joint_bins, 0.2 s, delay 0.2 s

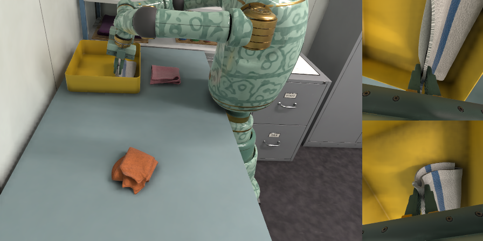R joints 76 30 -76 79 -143 95 98, 588 -168 870, 17 6 -98, -97 -18 -18, 9. L joints 97 7 -109 76 -122 84 -30, 546 16 878, 18 5 -98, -96 -20 -18, 9. Torso joints 313. Base. Camera 258 1052 1431, -1 -80 -60, -99 -7 11

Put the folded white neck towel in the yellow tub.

125 125 129 122 128 122 127 102 125 126 126 123 125 124 129 102 128 128 128 128
